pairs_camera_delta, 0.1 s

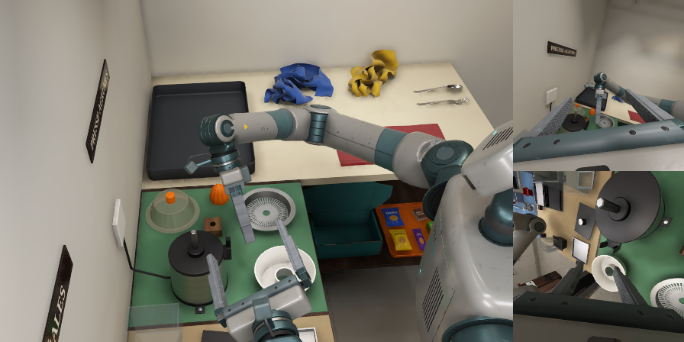R -21 150 1281, 27 95 18, -12 -15 98, 72. L -17 133 948, -24 -61 75, 89 -45 -9, 128. Camera 1948, 0 -73 -69

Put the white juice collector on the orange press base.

R: position x=+18 y=+8 z=+10 rotation rx=+0.5 ry=-11.6 rz=-0.1 | L: position x=+0 y=+0 z=+0 rotation rx=+0.0 ry=-0.1 rz=+0.0
